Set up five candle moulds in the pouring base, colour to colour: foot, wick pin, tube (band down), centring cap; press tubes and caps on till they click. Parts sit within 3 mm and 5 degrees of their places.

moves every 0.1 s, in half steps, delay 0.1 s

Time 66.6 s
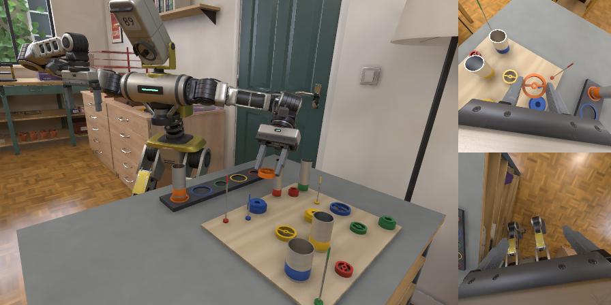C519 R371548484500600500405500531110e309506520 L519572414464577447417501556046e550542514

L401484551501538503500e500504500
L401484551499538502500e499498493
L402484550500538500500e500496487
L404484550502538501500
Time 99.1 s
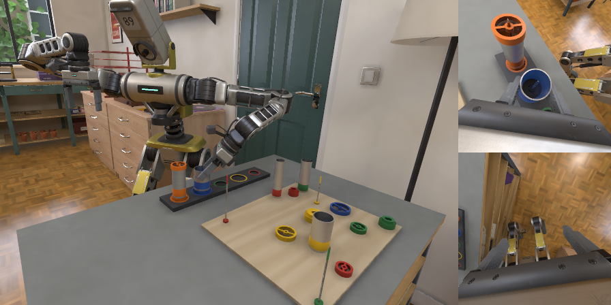C519 R370548485500600500405500531110e309506520 L477594451435576500501500600053e550539511

hold
hold
hold
L502516501
L502506501500500496517
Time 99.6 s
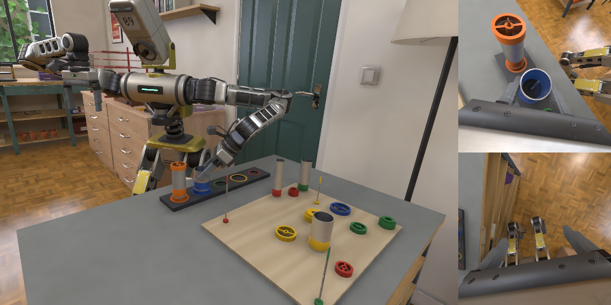C519 R370548485500600500405500531110e309506520 L477594451434575500501500600053e550539511

L502504501
hold
hold
L500496500
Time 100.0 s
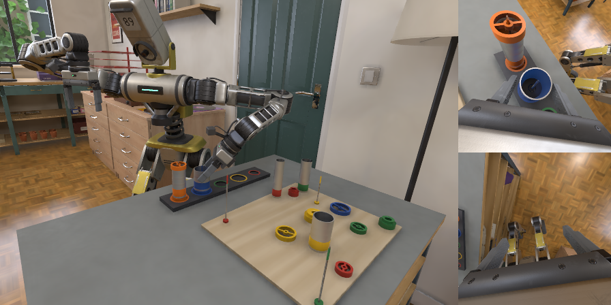C519 R371548484500600500405500531110e309506520 L477594451435576500501500600070e550539511

L500490500
L500480500
L500460500
L500446500e499508506
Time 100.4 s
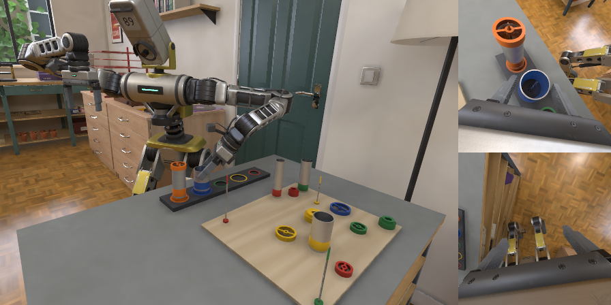C519 R371548484500600500405500531110e309506520 L477589451436577500501500600070e550539512

L503444499e497512501
L505450498501500498500
L512458497502500496500
L520466494500500496500
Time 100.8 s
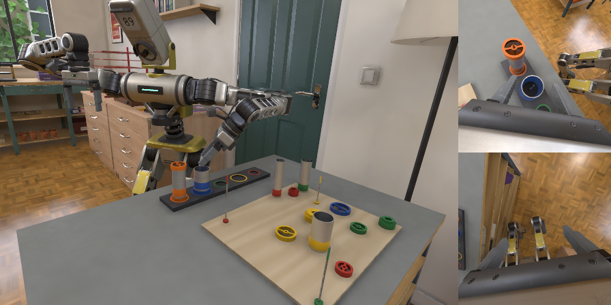C519 R371548484500600500405500531110e309506520 L478578451437578500501500600070e550540512

L532472493501500494500
L544474491500500491506
L552478489499502488500
L557484487500502487500
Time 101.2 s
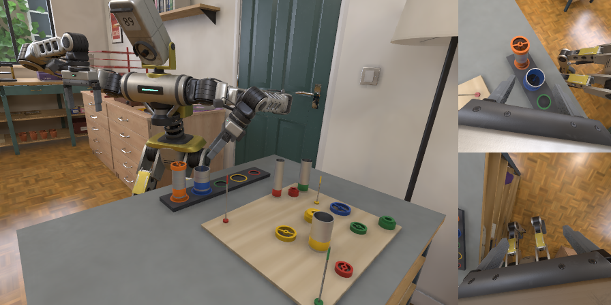C519 R371548484500600500405500531110e309506520 L488572449442582500501500600076e550540513

L565490484500500485500
L572494483501500483500
L579496481500500480500e499502493
L586500480498500479500
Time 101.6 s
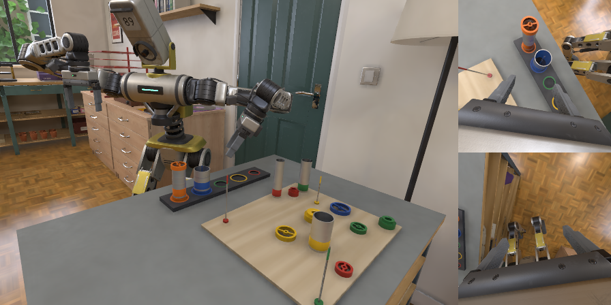C519 R371548484500600500405500531110e309506520 L503570445453588501501500600076e550539512

L596504478499500478500
L603506477500500476500
L606508476501500474500
L608510475501500474500e498494481
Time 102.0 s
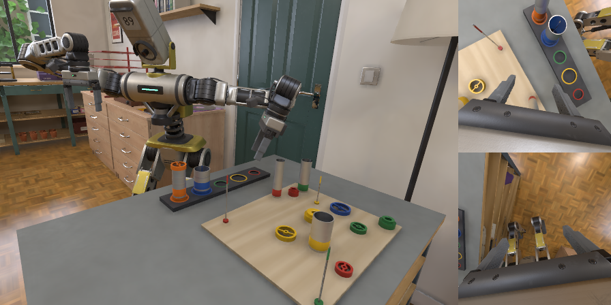C519 R371548484500600500405500531110e309506520 L526571440469595501501500600076e550537509

L608508475498500475500e498496481
L606508476498500475500e498492481
L599508477500500476500e497488479
L590510477499500478500e495492478
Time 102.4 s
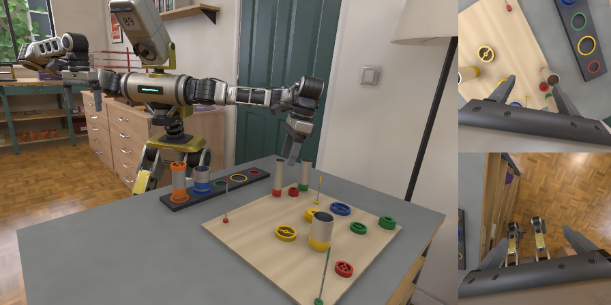C519 R371548484500600500405500531110e309506520 L549573435486599501501499600076e550536505

L584514479498500479500
L579516481498500479500
L572518483498500481500
L565520484499500484500
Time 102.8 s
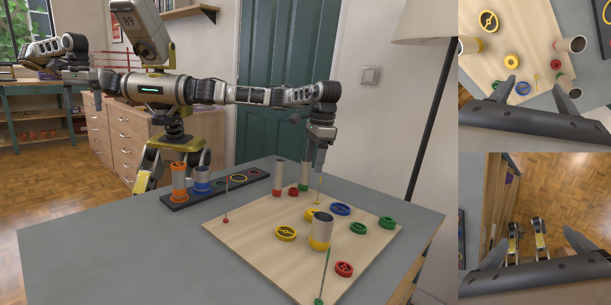C519 R371548484500600500405500531110e309506520 L566576432500600500501500600076e549534500

L558524485500500485500
L552526487500500487500
L550528488499500488500
L544532490499500488500
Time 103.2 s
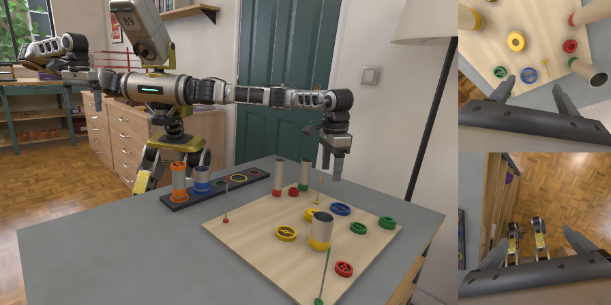C519 R371548484500600500405500531110e309506520 L578582429509600500500500600076e547533496

L537534491500502491500
L532538493499500493500
L525544494499500493500
L520548496501500494500
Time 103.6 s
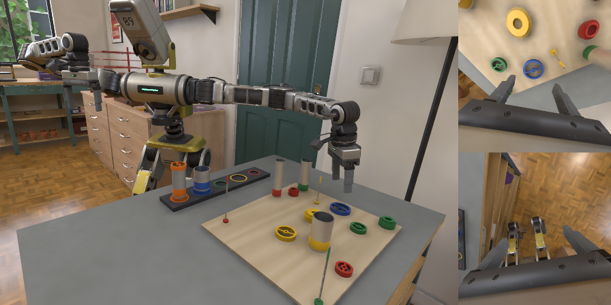C519 R371548484500600500405500531110e309506520 L585591427515599500501500600076e546533492

L514548498
L508544497499500497500
L504530500
L500518500
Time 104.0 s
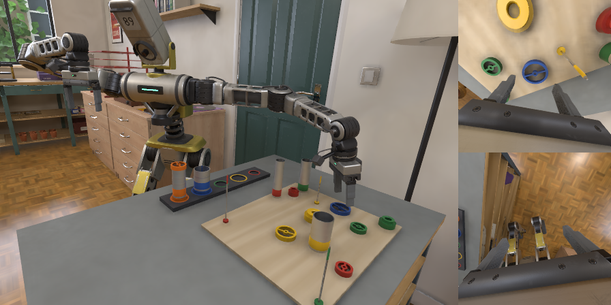C519 R371548484500600500405500531110e309506520 L588600427518598500501499600076e545534490

hold
L498502499
L500500500
hold
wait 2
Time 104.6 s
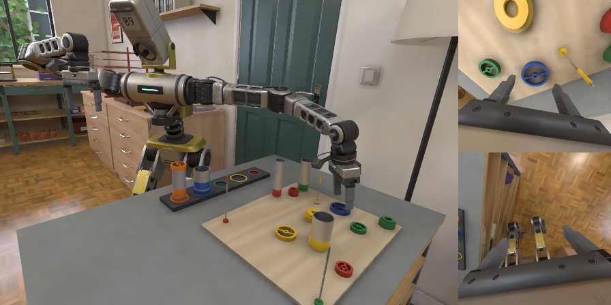C519 R371548484500600500405500531110e309506520 L588601427518598500501500600076e545534490

L498508499
L498516499
L498526499
L498532499
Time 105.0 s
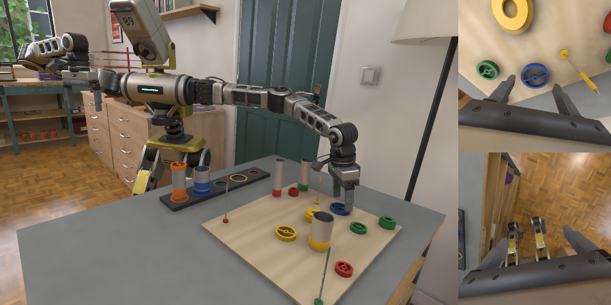C519 R371548484500600500405500531110e309506520 L587604427518598500501500600076e545534489

L500526500
L500516500
hold
L500502500
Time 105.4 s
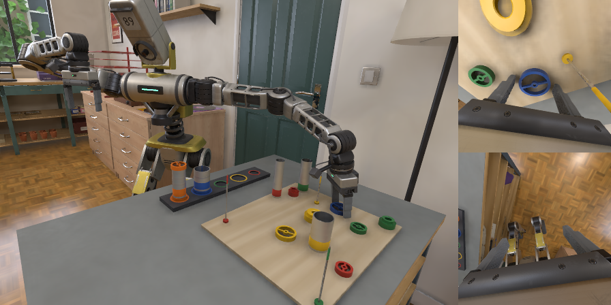C519 R371548484500600500405500531110e309506520 L587608427518598500501500600076e544535487

L500500500500500500460
L500500500500500500460
L500500500500500500460
L500500500500500500490
L500500500500500500490
L500500500500500500490
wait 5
L500490500
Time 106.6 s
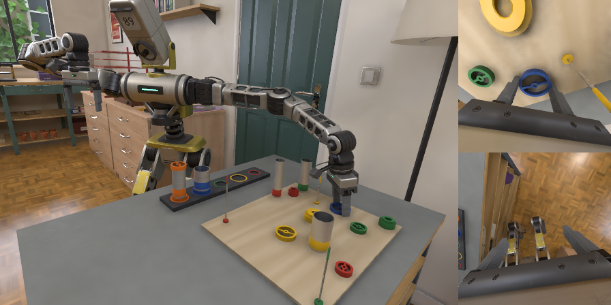C519 R371548484500600500405500531110e309506520 L587608427518598500501500600058e544535487

L500478500
L500460500
L500446500
L499440502
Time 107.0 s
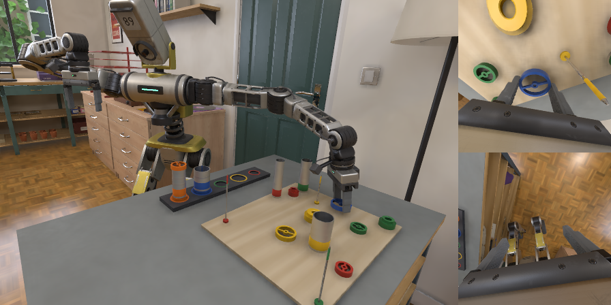C519 R371548484500600500405500531110e309506520 L587602426518598500501500600058e545534490

L495442502500498500500
L488446501500496500500
L483450503500496500500
L478454505500494500500
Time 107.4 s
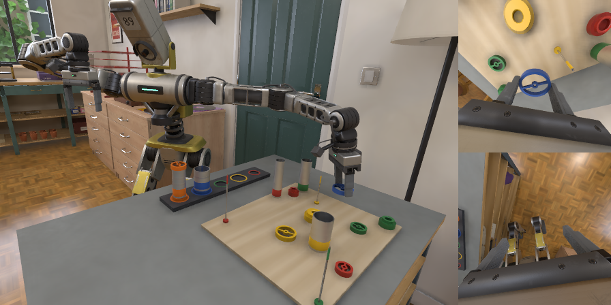C519 R371548484500600500405500531110e309506520 L585589427518598500499500600058e546533493

L475458506500492500500
L469462505502490501500
L464466507502490501500
L456470510500488500500
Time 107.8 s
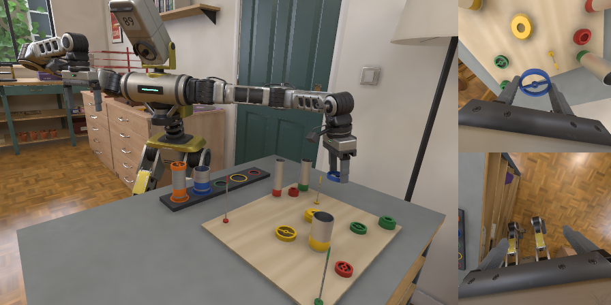C519 R371548484500600500405500531110e309506520 L579580428518598501493500600058e547533496

L448474511499486502500e504508515
L442478511499484502500e503510512
Re498502499 L440480512502482501500e502508510
L434484514502482501500
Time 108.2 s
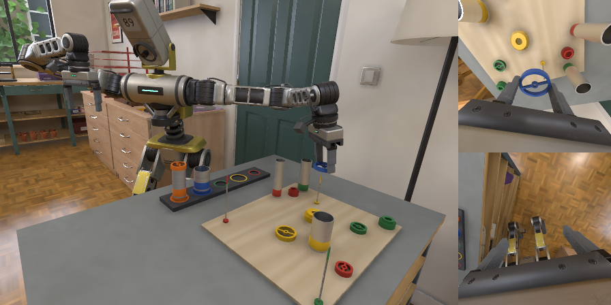C519 R371548484500600500405500531110e309507520 L567574431517598503481500598058e548534499

L430488514500480500500
L428494517502478501500
L422496517501478503500
L413498517499476502500
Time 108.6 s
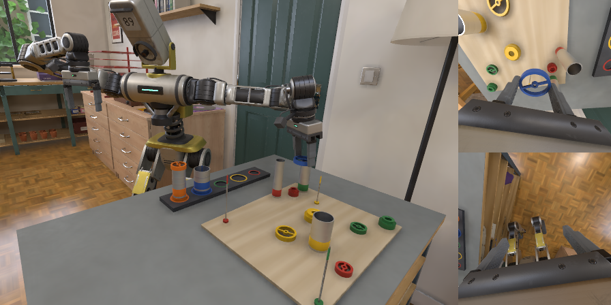C519 R371548484500600500405500531110e309507520 L552572434517598506466500594058e549534501

L405500520500472500500
L400500522502470501500
L396500520501470503500
L393502521499470502500
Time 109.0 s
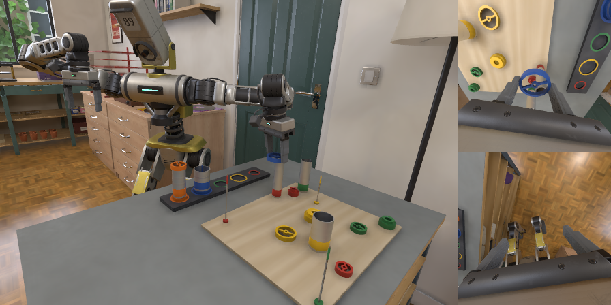C519 R371548484500600500405500531110e309507520 L530572438515598509447500585058e548533498

L393502521500470500500
L393500521502470501500
L396500520501470503500
L399500519499470502500
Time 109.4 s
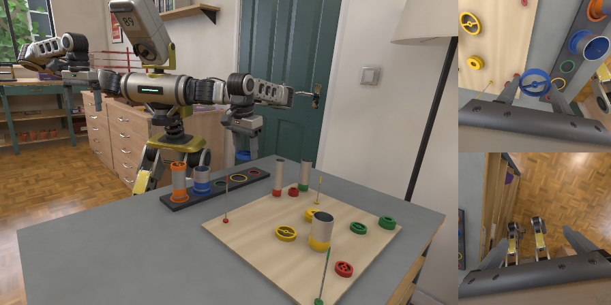C519 R371548484500600500405500531110e309507520 L507572443513598512430500571058e545531489

Re500500500 L403502519499472502500e476480452
L417506517502476501500
L435510512500480500500
L454524510499486502500
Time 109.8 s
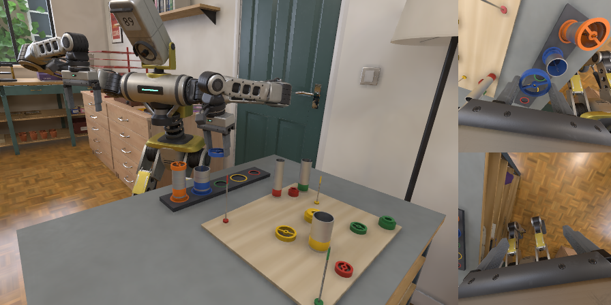C519 R371548484500600500405500531110e309507520 L487573447510598515417500556058e540528480

L471530506499490502500
L486526502
L494516499
L498508499
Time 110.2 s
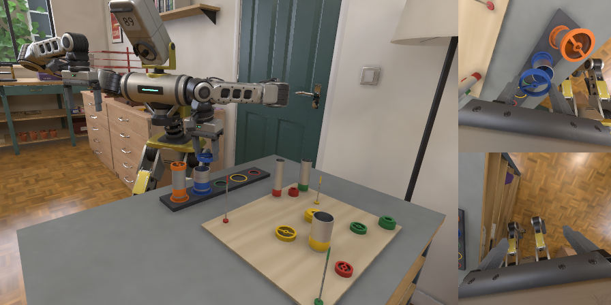C519 R371548484500600500405500531110e309507520 L482578448509598515414500551058e538528478

hold
hold
L500500500
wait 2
L495502506
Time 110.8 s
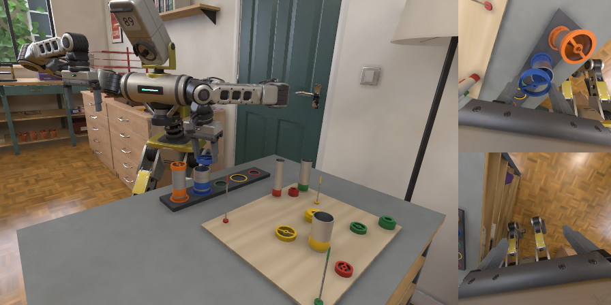C519 R371548484500600500405500531110e309507520 L481579448509599515414500551058e538528478

L490504513
L485514517
L485522517
L491526511
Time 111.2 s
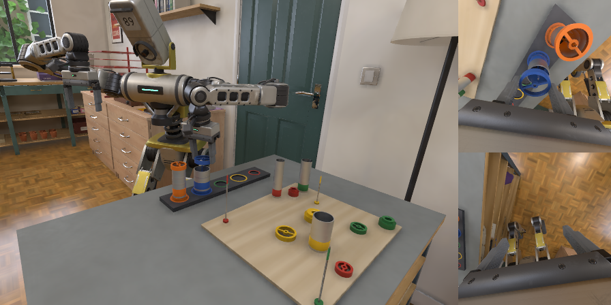C519 R371548484500600500405500531110e309507520 L479582452509599515414500551058e538529477

L497526503
L500524500
L501520498
L500516500
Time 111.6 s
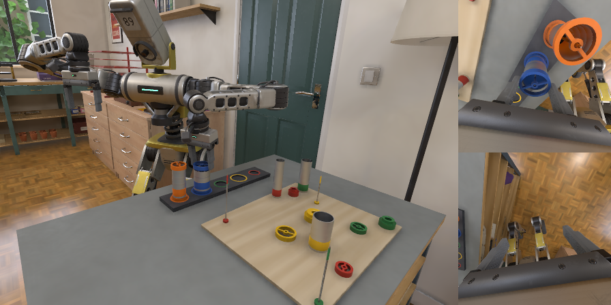C519 R371548484500600500405500531110e309507520 L478587452509599515414500551058e538530477

L500514500
L500518500
L500522500
L502524501
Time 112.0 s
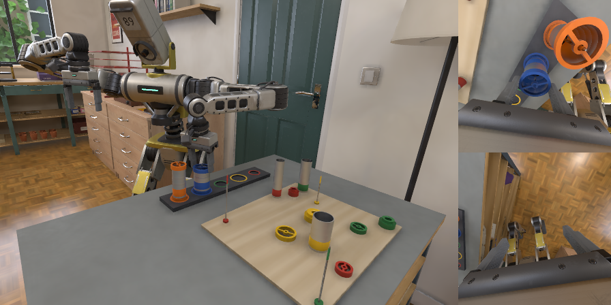C519 R370548485500600500405500531110e309506520 L478589452509599515414500551058e537530476

hold
hold
L502512501
L502504501502500501518
L502502501
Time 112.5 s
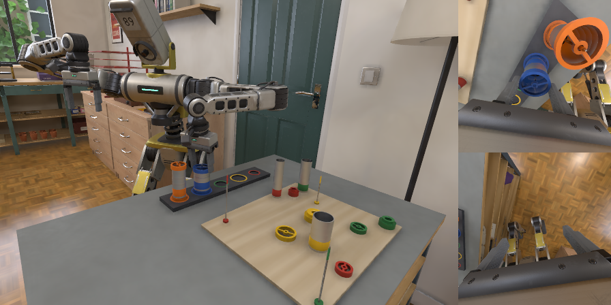C519 R371549484500600500405500531110e309507520 L478589452509598515414500551063e538531476

hold
hold
L500498500
L500490500
L500480500
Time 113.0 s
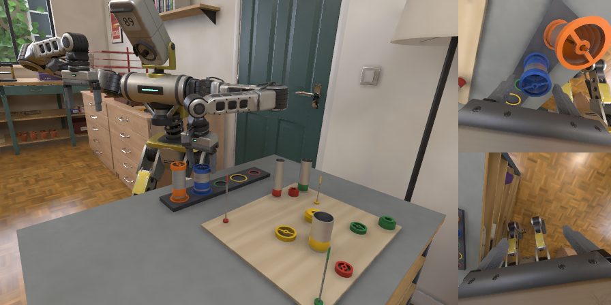C519 R371548484500600500405500531110e309507520 L478589452509598515414500551076e538530477

L501470498498498499500
L505464498
L520472494497494503500
L537482486494488504500
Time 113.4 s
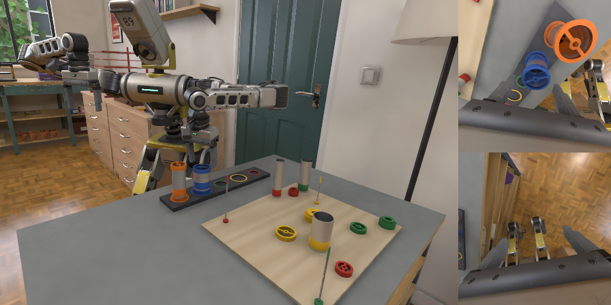C519 R371548484500600500405500531110e309507520 L479582452508599514413500550076e539530479

L561494477491480505500
L578502470486476507500
L589506469484472506500
L596510465482470505481
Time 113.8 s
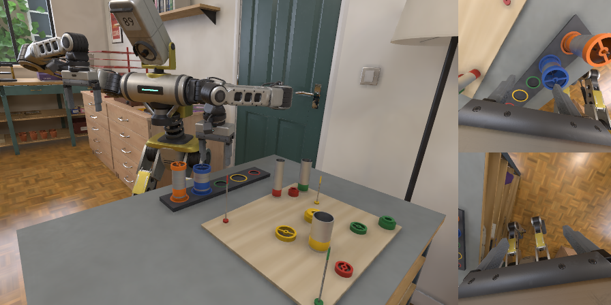C519 R371548484500600500405500531110e309507520 L494581446502600506407500535076e547533494

L598510464480470504500e520518571
L598508464480470504500e512520560
L599508462481470502500e510518551
L599510462480470500500e507510543
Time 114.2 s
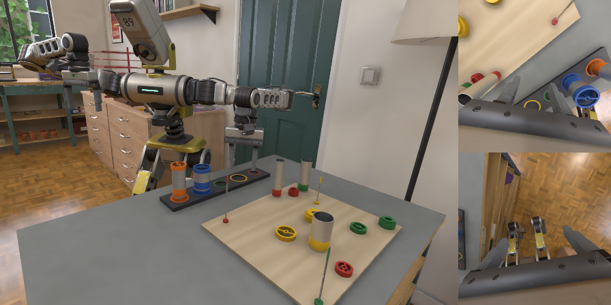C519 R371548484500600500405500531110e309506520 L516583438498600492401499513057e550536507

L600510465480470500500e504510535
L602508465480470500500e502510525
L603508464481470498500e501510518
L601508463480468495500
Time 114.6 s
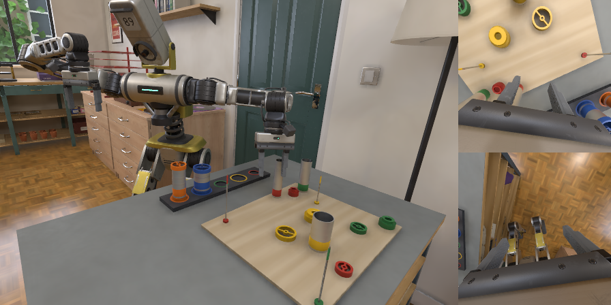C519 R371548484500600500405500531110e309507520 L538585430502598478401499489057e551539513

L601508463480468495500
L603508464481470493500
L603508464481470493500
L603508464482470492500e498502486
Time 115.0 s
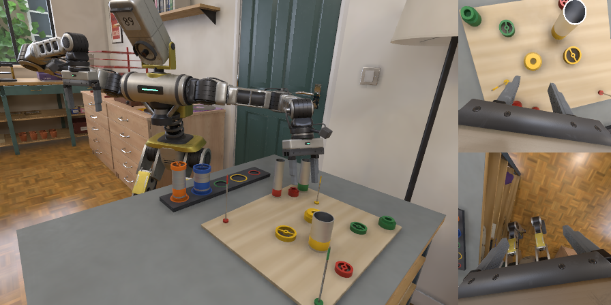C519 R371548484500600500405500531110e309506520 L561587423512593466406500466057e551538513

L604506464483470490500e497502472
L604504464483470490500
L603506464483470490500
L602506465484468488500
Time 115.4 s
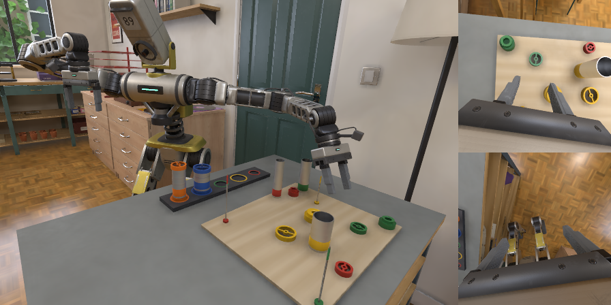C519 R371548484500600500405500531110e309506520 L585588415527587459416500446057e550537506

L595506467485470489500
L587508470487474490500
L571512475490480489500
L553518480493484490500
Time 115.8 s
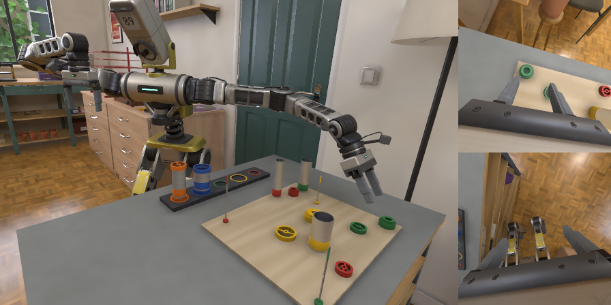C519 R371548484500600500405500531110e309506520 L606590409542580458429500429057e546534493

L535526485494488495500
L523532489495494496500
L511528494
L502518496
